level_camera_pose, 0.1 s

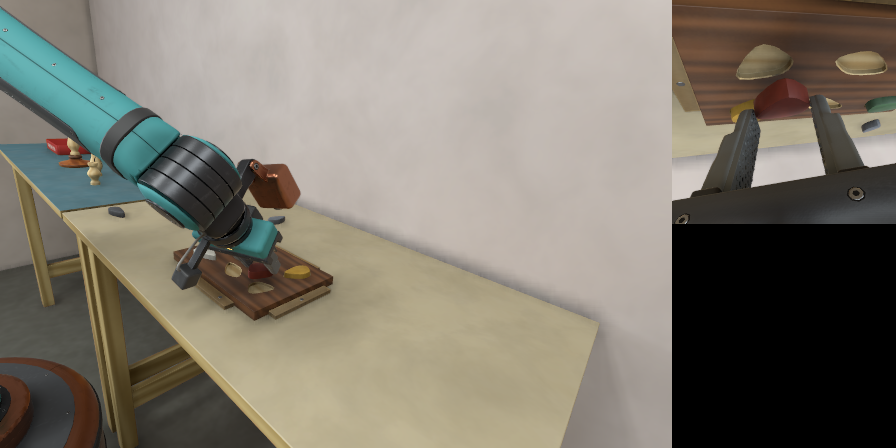R -100 270 528, 23 73 64, -94 0 33, 39. Camera 327, 3 34 94, 100 -9 0
R475568382523573564406500533039

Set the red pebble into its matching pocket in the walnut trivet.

R476570379518574565404499527036
